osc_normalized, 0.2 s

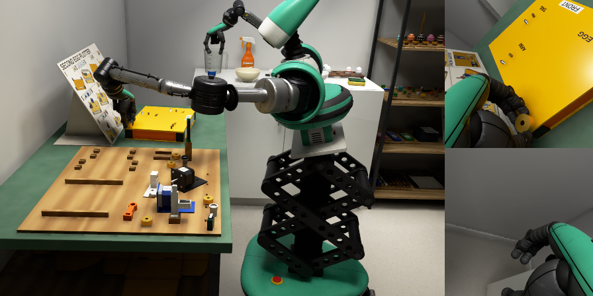R 475 -418 1052, 0 0 -100, 98 -20 0, 40, tips 15 19 125, 23 74 126, 6 74 125, -10 40 66, -22 39 60. L 625 257 909, 0 1 -100, -3 100 1, 16, tips 15 -31 124, 24 -64 126, 6 -61 124, -10 -42 57, -22 -42 51. Base. Camera 63 1509 1378, 17 -91 -38, -98 -20 3

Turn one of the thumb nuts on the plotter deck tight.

[0.000, 0.000, 0.000, 0.000, 0.000, 0.000, 0.17, 0.000, 0.000, 0.000, 0.000, 0.000, 0.000, 0.000, 0.000, 0.000, 0.000, 0.000, 0.000, 0.000, 0.000, 0.000, -0.002, -0.002, -0.002, -0.001, -0.003, -0.434, 0.98, -0.001, 0.017, 0.004, 0.004, -0.018, 0.007, 0.000, 0.000, 0.000, 0.001, -0.006, -0.006, 0.000, 0.000, 0.000, 0.000, 0.000, 0.000]
